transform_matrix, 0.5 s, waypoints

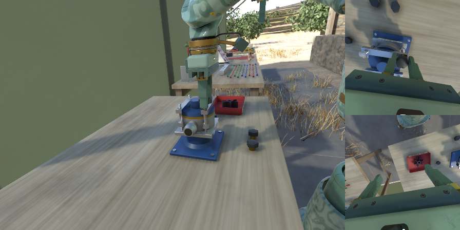R 398 -244 369, 0 0 -100, 0 100 0, 110. L 521 259 162, 0 -1 -100, 2 100 -1, 29. Base. Camera 402 707 309, 42 -84 -36, -91 -41 -11
right matrix: -1.000 0.000 0.001 0.398 0.000 1.000 0.000 -0.244 -0.001 0.000 -1.000 0.369; gripper: 0.110
left matrix: -1.000 0.018 0.001 0.521 0.018 1.000 -0.005 0.259 -0.001 -0.005 -1.000 0.162; gripper: 0.029
base: 0.000 0.000 0.000

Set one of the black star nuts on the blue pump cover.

right matrix: -1.000 0.000 0.000 0.399 0.000 1.000 0.000 -0.244 0.000 0.000 -1.000 0.369
left matrix: -0.998 0.066 0.001 0.522 0.066 0.998 -0.005 0.260 -0.001 -0.005 -1.000 0.162; gripper: 0.041
